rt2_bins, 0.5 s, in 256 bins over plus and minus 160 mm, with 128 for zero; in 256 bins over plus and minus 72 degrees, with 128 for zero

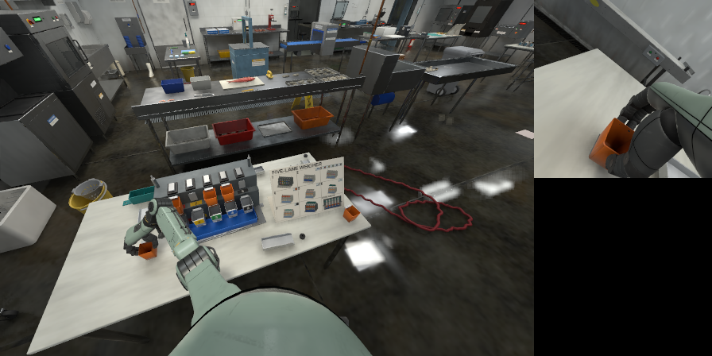R 442 575 69, -5 10 -99, -42 90 11, 50, tips 20 21 149, 31 91 150, 8 90 150, -13 50 69. Base. Head 3 45. Camera 111 4 881, 71 3 -71, 5 -100 0

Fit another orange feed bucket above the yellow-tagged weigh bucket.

0 130 125 155 130 127 128 178 128 128 128 128 128 128 128 128 128 128 128 128 128 128 128 128 128
